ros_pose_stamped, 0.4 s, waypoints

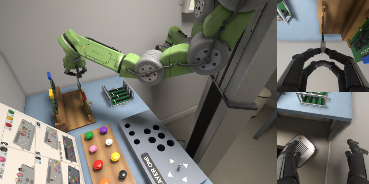R 237 -302 76, 44 37 -82, 69 -72 4, 126, tips 18 -74 147, 18 74 147, -18 74 147, -18 -74 147. L 649 -35 166, 36 -51 -78, 84 55 3, 5, tips 18 10 144, 18 -10 144, -18 -4 141, -18 5 141. Base. Camera 266 609 551, 6 -80 -60, -99 -10 3
right_pose: {position: {x: 0.2368, y: -0.3018, z: 0.0759}, orientation: {x: -0.883, y: -0.360, z: -0.285, w: 0.094}}
right_gripper: {position: 0.1261}
right_thumb: {thumb_x: 0.0184, thumb_y: -0.0738, thumb_z: 0.1467}
right_index: {index_x: 0.0184, index_y: 0.0737, index_z: 0.1467}
right_middle: {middle_x: -0.0184, middle_y: 0.0737, middle_z: 0.1467}
right_ring: {ring_x: -0.0184, ring_y: -0.0736, ring_z: 0.1467}
left_pose: {position: {x: 0.6490, y: -0.0348, z: 0.1662}, orientation: {x: 0.452, y: 0.827, z: -0.146, w: 0.300}}
left_gripper: {position: 0.0046}
left_thumb: {thumb_x: 0.0183, thumb_y: 0.0102, thumb_z: 0.1437}
left_index: {index_x: 0.0184, index_y: -0.0104, index_z: 0.1436}
left_middle: {middle_x: -0.0184, middle_y: -0.0043, middle_z: 0.1412}
left_ring: {ring_x: -0.0184, ring_y: 0.0045, ring_z: 0.1411}
base: {forward: 0.0000, left: 0.0000, turn_left: 0.000}

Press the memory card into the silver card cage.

right_pose: {position: {x: 0.2367, y: -0.3019, z: 0.0759}, orientation: {x: -0.883, y: -0.361, z: -0.285, w: 0.093}}
left_pose: {position: {x: 0.6486, y: -0.0355, z: 0.1878}, orientation: {x: 0.452, y: 0.827, z: -0.147, w: 0.299}}
left_gripper: {position: 0.0000}
left_thumb: {thumb_x: 0.0184, thumb_y: -0.0243, thumb_z: 0.1188}
left_index: {index_x: 0.0184, index_y: 0.0360, index_z: 0.1033}
left_middle: {middle_x: -0.0184, middle_y: 0.0356, middle_z: 0.1059}
left_ring: {ring_x: -0.0184, ring_y: -0.0353, ring_z: 0.1059}
